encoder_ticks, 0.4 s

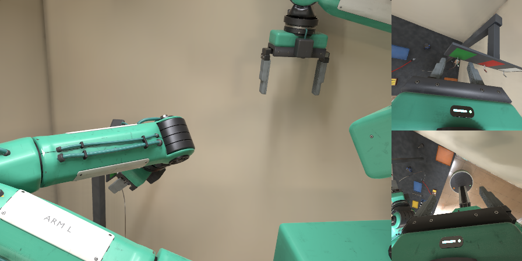R joints 144 8 -107 72 142 -100 61, 502 28 1654, 0 0 -100, 0 -100 0, 110. L joints -37 114 54 135 69 -95 124, 499 386 1438, 56 45 -70, 80 -53 29, 55. Torso joints 904. Camera -308 372 1898, 91 -16 -39, -15 -99 7
3683,2136,832,2869,3669,907,2744,110,1629,3348,2664,3582,2831,967,3462,55,904

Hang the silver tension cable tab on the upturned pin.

3683,2136,832,2870,3669,907,2744,110,1630,3350,2665,3584,2833,966,3463,55,904
